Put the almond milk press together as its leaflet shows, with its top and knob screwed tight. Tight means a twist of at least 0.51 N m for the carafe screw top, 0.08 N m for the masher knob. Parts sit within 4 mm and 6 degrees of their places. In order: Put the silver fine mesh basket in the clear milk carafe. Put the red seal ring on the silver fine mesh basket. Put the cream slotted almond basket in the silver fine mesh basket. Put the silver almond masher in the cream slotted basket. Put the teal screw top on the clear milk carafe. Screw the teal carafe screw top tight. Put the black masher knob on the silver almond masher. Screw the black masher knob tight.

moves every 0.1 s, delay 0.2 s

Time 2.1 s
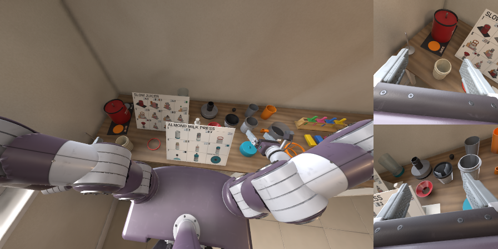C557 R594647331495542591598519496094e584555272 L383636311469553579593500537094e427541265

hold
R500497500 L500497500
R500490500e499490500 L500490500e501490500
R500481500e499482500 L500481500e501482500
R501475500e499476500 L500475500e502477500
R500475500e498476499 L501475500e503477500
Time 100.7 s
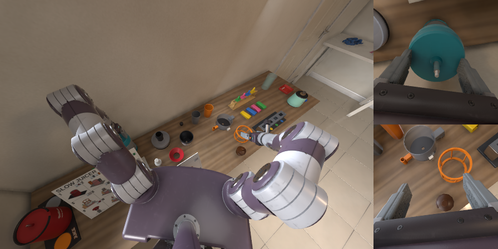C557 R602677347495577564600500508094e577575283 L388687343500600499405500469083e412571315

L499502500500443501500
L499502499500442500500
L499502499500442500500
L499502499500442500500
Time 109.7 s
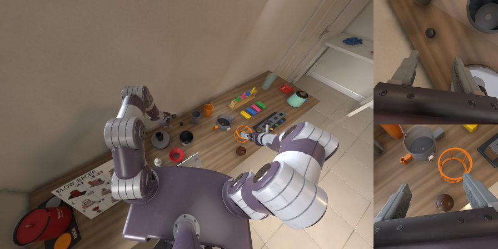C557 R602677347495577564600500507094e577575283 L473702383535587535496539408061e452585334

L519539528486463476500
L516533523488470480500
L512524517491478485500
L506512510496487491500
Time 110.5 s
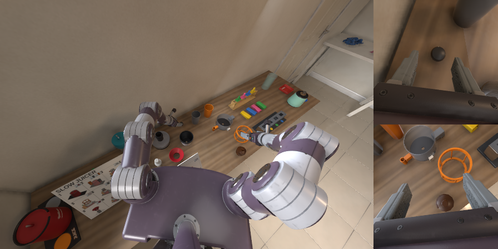C557 R602677346495577564600500508094e577575282 L483724399546579541567500426061e456617343

hold
hold
L499499500
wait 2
L499500499
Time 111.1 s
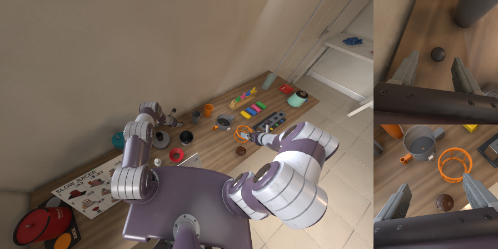C557 R602677346495577564600500508094e577575283 L483724399546579541567500426061e456617343

hold
hold
L505507499
L510516500
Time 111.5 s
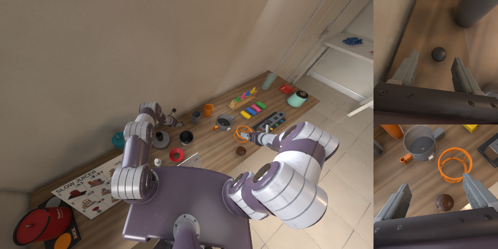C557 R602677346495577564600500508094e577575283 L483724399546579541567500426061e456617343

L512519502
L510516504
L508514505
L507512505
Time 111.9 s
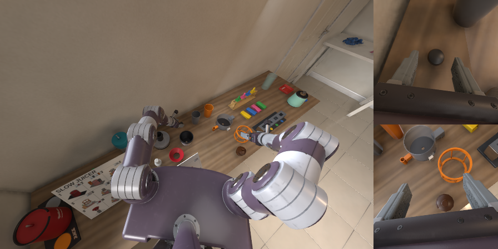C557 R602677346495577564600500508094e577575283 L487731400546579541567500425061e458623342

L504507503
hold
hold
hold
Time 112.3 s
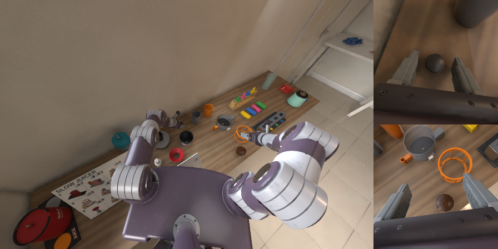C557 R602677346495577564600500508094e577575283 L489735402546579541567500426061e460630341

hold
L500499499500500500460
L500499499500500500460
L499499499500500500460
L499499499500500500468
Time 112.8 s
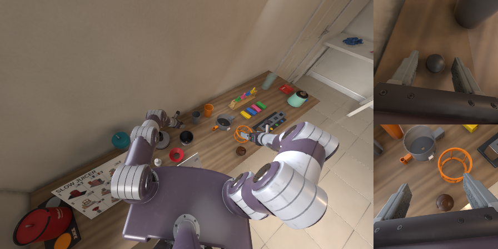C557 R602677346495577564600500508094e577575283 L489735402546579541567500426059e460630341

hold
hold
L499487498
L497475497
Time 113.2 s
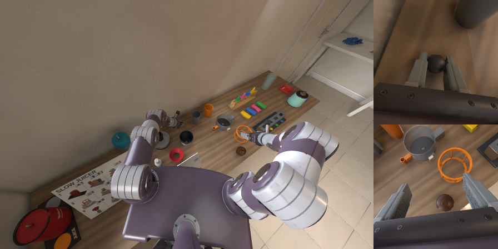C557 R602677346495577564600500508094e577575283 L489735402546579541567500426031e460630341

L490466493500498500500
L482463487500496500500
L474462481500494499500
L469463477499493499500
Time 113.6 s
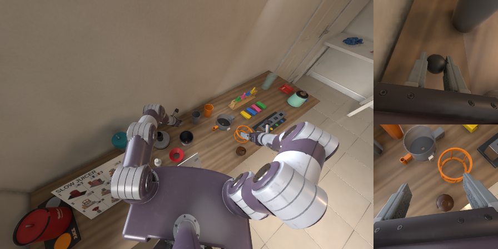C557 R601677346495577564600500508094e577575282 L486725400544579543569501427031e459621342

L467464476499492500500
L466464476499492500500
L466465476500492500500
L466465476500492500500
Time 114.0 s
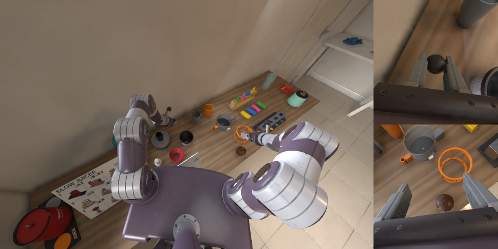C557 R602677346495577564600500508094e578575283 L474710391540579547576500435031e452602340

L466465475499492500500
L466466475499492500500
L465467474499492500500
L463469474500491500500
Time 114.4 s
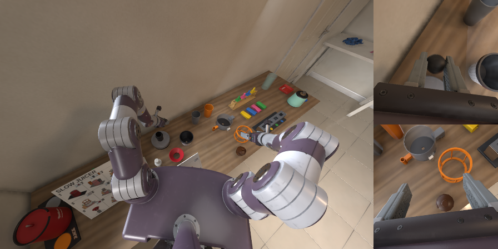C557 R602677347495577564600500508094e578575283 L460695381534579552583500445031e444585332

L461472473500490500500
L460474472500489500500
L459477471499487500500
L458480471499485500500
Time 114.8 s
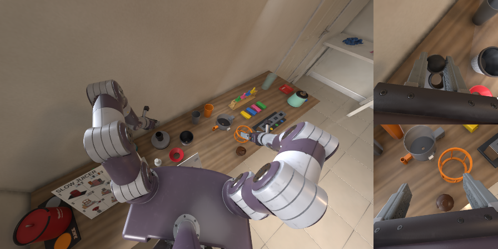C557 R602677347495577564600500508094e578575283 L444683371527578556590500457031e436572322

L456482470500484500500
L455484469500483500500
L455486469499483500500
L455487469499484500500
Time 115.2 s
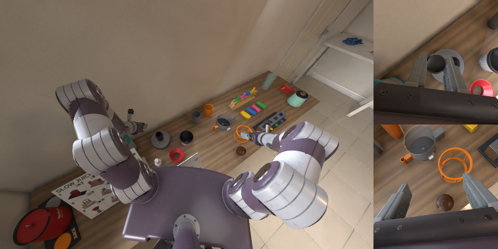C557 R602677347495577564600500508094e578575283 L427675359515578560597500477031e428563311

L456488469500484501500
L457489470500484501500
L465490474500487500500
L474492480499490500500
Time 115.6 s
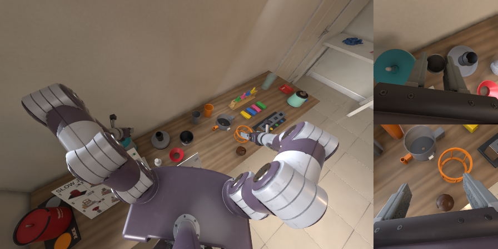C557 R602677347495577564600500508094e578575283 L408670347500578562600500500031e422558299

L485496489
hold
hold
hold
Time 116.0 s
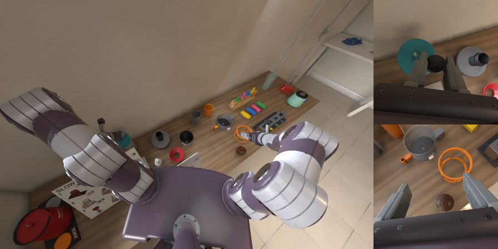C557 R602677347495577564600500508094e578575283 L399667340493579561599500511031e419555293

L493501502
L486503504
L482505505
L481505505
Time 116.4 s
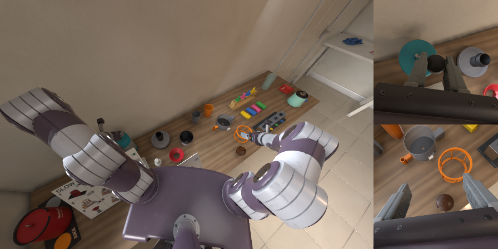C557 R602677347495577564600500508094e578575283 L397668341493579561599500511031e418556293

L482505505
L485505504
L491505502
L496504501
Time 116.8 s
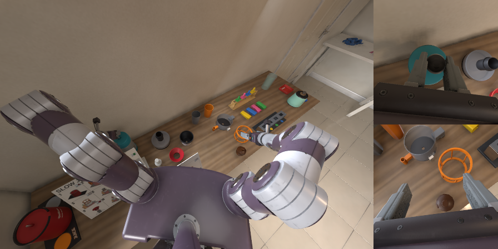C557 R602677347495577564600500508094e578575283 L390671343494579561599500511031e413559294

L499505500
L500505499
L501505499
L501505499
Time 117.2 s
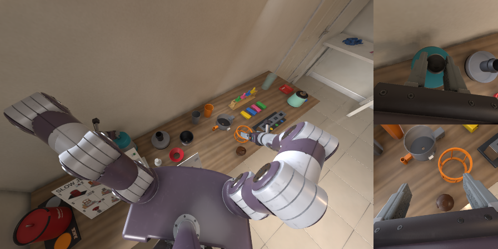C557 R602677347495577564600500508094e578575283 L388673344493579561599500511031e411562295

hold
L500501499
L500500499
hold
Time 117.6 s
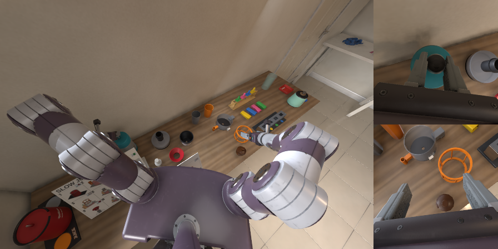C557 R602677347495577564600500508094e578575283 L388675344493579561599500511031e410563296

L500500499500500500520
hold
hold
hold
hold
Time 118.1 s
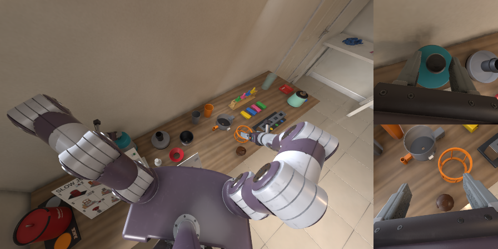C557 R602677347495577564600500508094e578575283 L388675344493579561599500511051e410564296

hold
L501499500500501500505
L502498500496505499500
L502498499491510499500
L502499498489512500500
L502499498489513501500
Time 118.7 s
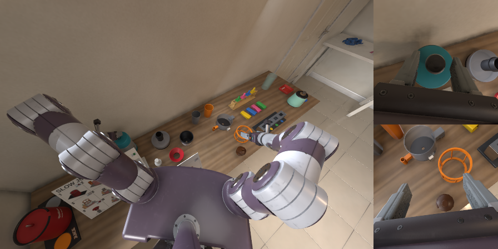C557 R602677347495577564600500508094e578575283 L388675344495580560600500508056e410563296

L502498499488513501500
L502498498488513501500
L502499498489513502500
L501499498489513503500
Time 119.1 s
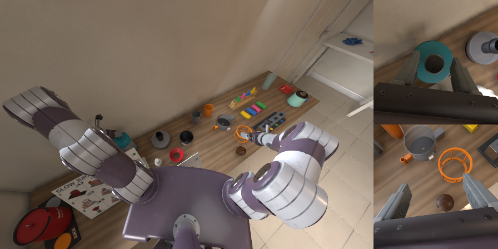C557 R602677347495577564600500508094e578575283 L389674344505589546599500490056e409560300

L501498498489513503500
L501498497489513503500
L500498497489512504500
L500499497489512505500
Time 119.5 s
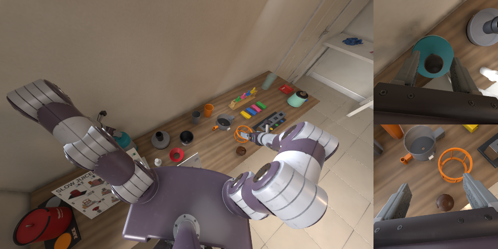C557 R602677347495577564600500508094e578575283 L389674343509595530596500471056e410558304

L500498498489513505500
L499498498490513506500
L499498498490513506500
L499498498491512505500
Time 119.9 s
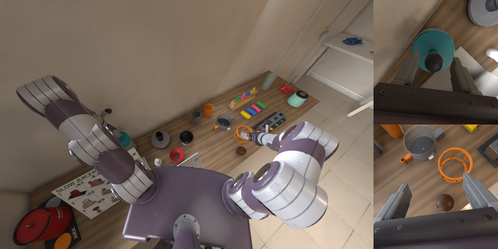C557 R602677347495577564600500508094e578575283 L389673343506599513589500454056e413558308

L499499498494507503500
L500499498
hold
hold
